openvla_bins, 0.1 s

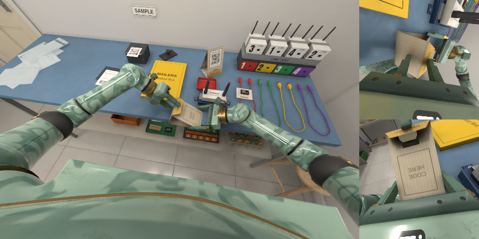R 77 -7 635, -84 7 54, 23 -85 47, 103. L -26 -61 587, 70 48 53, 68 -21 -70, 43. Base. Camera 1364, 0 -49 -87

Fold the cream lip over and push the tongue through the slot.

128 128 128 128 128 128 234 128 129 130 128 128 128 99 128 128 128
